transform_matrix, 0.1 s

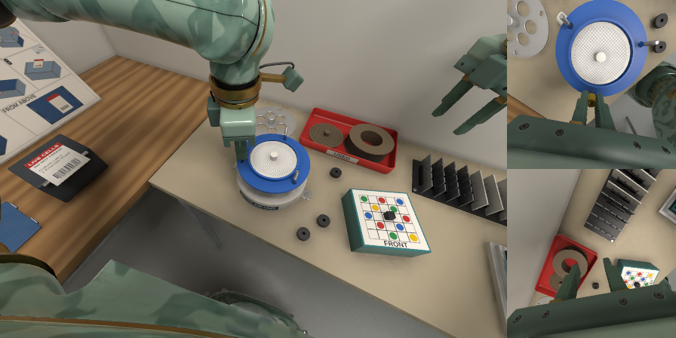R 585 -258 167, 1 1 -100, -84 -54 -1, 42. L 427 115 123, 1 0 -100, -93 -36 -1, 13. Base. Head 17 56. Camera 205 21 407, 54 17 -83, 30 -95 0
right matrix: 0.538 -0.843 0.006 0.585 -0.843 -0.538 0.009 -0.258 -0.004 -0.010 -1.000 0.167; gripper: 0.042
left matrix: 0.358 -0.934 0.010 0.427 -0.934 -0.358 0.003 0.115 0.001 -0.010 -1.000 0.123; gripper: 0.013
base: 0.000 0.000 0.000
head: 0.302 0.972

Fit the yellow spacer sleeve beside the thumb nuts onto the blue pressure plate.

right matrix: 0.538 -0.843 0.006 0.585 -0.843 -0.538 0.009 -0.257 -0.005 -0.010 -1.000 0.167
left matrix: 0.357 -0.934 0.012 0.427 -0.934 -0.357 0.002 0.116 0.002 -0.012 -1.000 0.108; gripper: 0.006
